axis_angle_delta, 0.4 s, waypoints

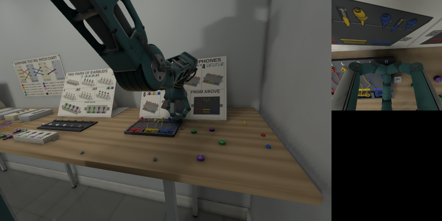R 371 416 19, 0 0 -100, 42 -91 0, 0, tips 0 -8 135, 6 4 136, -7 4 135. Base. Camera 195 -172 255, 20 93 -30, 97 -24 -10

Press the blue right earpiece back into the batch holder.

position: 0.0 0.0 -0.4; thumb: 0.0 1.1 -0.9; index: -1.4 -0.7 -1.2; middle: 1.5 -1.0 -1.4
base: 0.0 0.0 0.0
